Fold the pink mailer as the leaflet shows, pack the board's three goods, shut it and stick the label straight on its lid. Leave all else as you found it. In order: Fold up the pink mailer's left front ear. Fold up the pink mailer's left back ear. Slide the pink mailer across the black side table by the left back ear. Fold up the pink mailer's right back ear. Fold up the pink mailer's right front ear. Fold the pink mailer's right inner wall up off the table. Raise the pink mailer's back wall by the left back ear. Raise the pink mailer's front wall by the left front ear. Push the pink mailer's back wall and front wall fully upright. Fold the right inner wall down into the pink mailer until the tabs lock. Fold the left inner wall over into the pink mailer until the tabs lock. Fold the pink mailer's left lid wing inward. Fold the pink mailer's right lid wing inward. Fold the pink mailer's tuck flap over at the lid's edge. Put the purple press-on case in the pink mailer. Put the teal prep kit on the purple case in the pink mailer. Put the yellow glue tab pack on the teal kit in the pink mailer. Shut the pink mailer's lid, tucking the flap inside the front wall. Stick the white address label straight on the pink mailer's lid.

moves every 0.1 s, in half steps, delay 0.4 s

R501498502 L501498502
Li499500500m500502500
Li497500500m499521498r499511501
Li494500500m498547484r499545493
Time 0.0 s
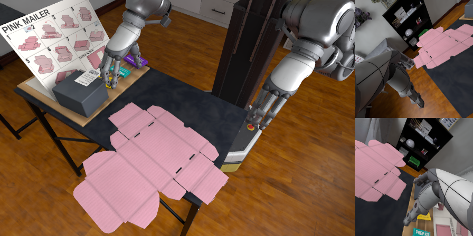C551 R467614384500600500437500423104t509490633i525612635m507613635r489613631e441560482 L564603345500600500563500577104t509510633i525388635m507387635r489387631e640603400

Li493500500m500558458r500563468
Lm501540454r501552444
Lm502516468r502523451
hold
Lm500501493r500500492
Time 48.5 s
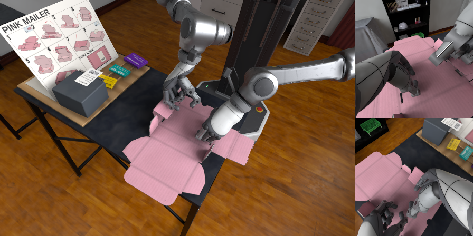C551 R514627362541581458415551515021t515524622i517576623m506547580r489544571e502586466 L528642352467590528552493585007t517468621i519435621m507453579r489456570e643575377

hold
hold
Ri499501500
L501498502
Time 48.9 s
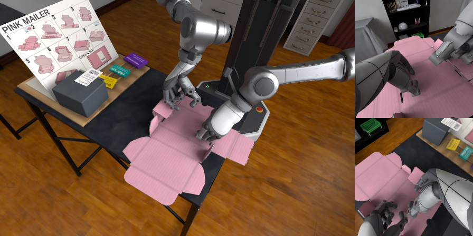C551 R514627362541581458415551515021t515524622i517576624m506547580r489544571e502586466 L528641352467590528552493585009t517468622i519433622m507453579r489456570e644575377

hold
hold
hold
R497476503
R494450505t499496500i499505499 Lt500501500
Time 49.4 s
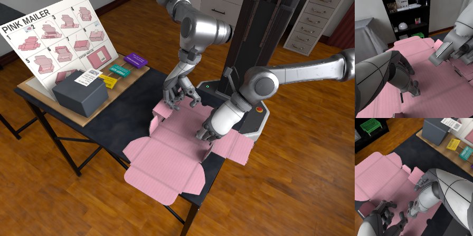C551 R514627362541581458415551515021t515524622i517577624m506547580r489544571e502586466 L528641352467590528552493585010t517468622i518432623m507453579r489456570e644575377

R490424507t499493501i499510500 Lt499502500i499496501m500500501
R491418509500496500500t498490505i499514505e477480488 L501498502t499503500i499495501r500501501
R494430511498484501500t498489507i500510508e469480494 L502490505502498499500t499503500i499495501
R500450513497470503500t497486509i501507509e463482506 L505478506502496499500i499495501
R504470518495456504500t498490507i501506507e459484517 L504456494505486496500i500498500
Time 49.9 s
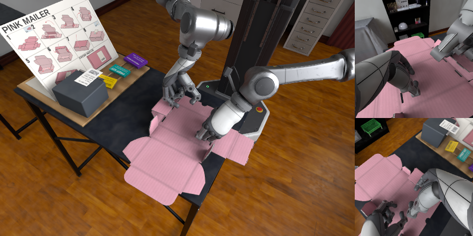C551 R513621363541581458415551515025t515523622i517580623m506547580r489544571e501585466 L528641352467590528552493585010t516469622i518432623m507453579r489456570e644575377

R507480519495448504500t498488503i500508503e455482523 L504438476507472492500
R507488519495444502500t499493501i500510501 L502438455513454490500
R507490519493442503500t499492500i500509501 L503452444516440486500
R508492518494440505500t499494500i500507500 L502460437517434484500
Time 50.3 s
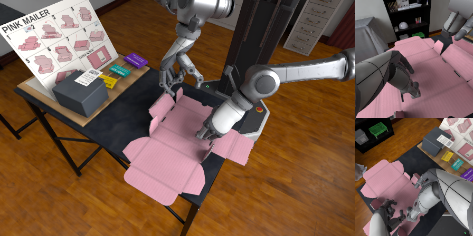C551 R513608365545581463413549502047t512507632i516594633m506547580r489544571e493581467 L529639352467590528550492586016t516472622i517426624m507453580r489457571e645574376

R510494517494442505500 L503462435518434483500e433478489
R510494517494442505500 L504462437518432483500e426472488
R510500517493442503500 L505466443518432483500e420472493
R513510514493442503500 L503482463517432484500e416482503
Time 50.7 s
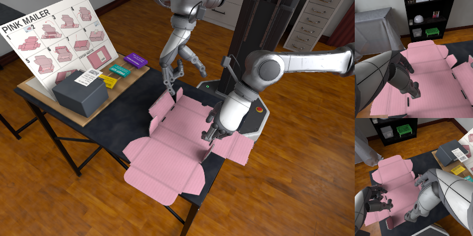C551 R515606369554581479418546466064t510497634i516607636m506547580r489544571e485578472 L530628342465590525518480596016t516472622i518426624m507453580r489457571e638571374

R515526509494444505500 L499496483517432484500e414486513
R516552501495446504500 L499508498518432483500e410488519
R517572494495450504500 L501512502517434484500
R516576491495458502500 L502524504513448485500
